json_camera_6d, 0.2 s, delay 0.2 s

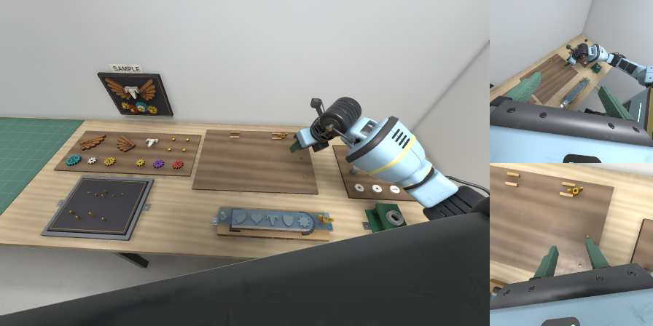R 190 -56 661, -17 25 95, 92 -30 24, 52. L -125 -179 168, 65 8 75, 53 66 -53, 110. Base. Head -11 51. Camera 596, 0 -63 -78
{"right": {"position": [0.190, -0.056, 0.661], "rotation": [-0.348, -0.919, 0.183, 0.922, -0.301, 0.244], "gripper": 0.052}, "left": {"position": [-0.125, -0.179, 0.168], "rotation": [0.540, -0.746, -0.389, 0.529, 0.661, -0.533], "gripper": 0.110}, "base": [0.000, 0.000, 0.000], "head": [-0.200, 0.890]}

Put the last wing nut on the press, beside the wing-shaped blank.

{"right": {"position": [0.171, -0.130, 0.728], "rotation": [-0.265, -0.964, -0.010, 0.942, -0.262, 0.210], "gripper": 0.052}, "left": {"position": [-0.126, -0.179, 0.168], "rotation": [0.540, -0.746, -0.389, 0.528, 0.660, -0.534], "gripper": 0.110}, "base": [0.000, 0.000, 0.000], "head": [-0.201, 0.889]}
